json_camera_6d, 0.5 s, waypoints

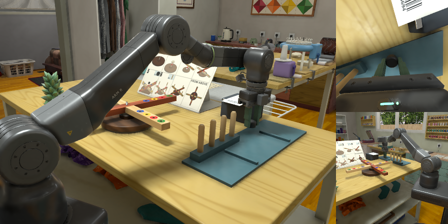R 299 38 1024, -2 94 33, 86 -16 49, 32. Base. Camera 1399, 2 -94 -33
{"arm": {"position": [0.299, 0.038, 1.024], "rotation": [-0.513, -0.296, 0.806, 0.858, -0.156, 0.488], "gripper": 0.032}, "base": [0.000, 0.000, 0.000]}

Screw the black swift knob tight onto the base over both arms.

{"arm": {"position": [0.205, -0.016, 1.022], "rotation": [-0.806, -0.215, 0.551, 0.591, -0.263, 0.763], "gripper": 0.023}, "base": [0.000, 0.000, 0.000]}
